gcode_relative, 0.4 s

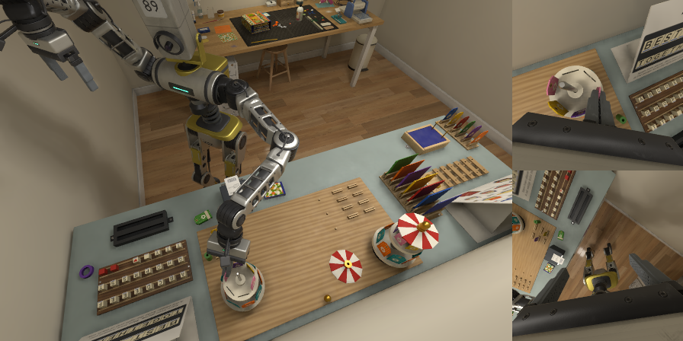R 398 -67 565, 0 0 -100, 0 -100 0, 110. L 595 463 194, 49 9 -87, 18 -98 0, 1. Base. Camera 682 619 921, -51 -27 -82, -44 90 -2

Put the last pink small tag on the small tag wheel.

T2 G91 G1 X2.7 Y1.2 Z-4.2 A-0.7 B4.9 C0.4 S0.0
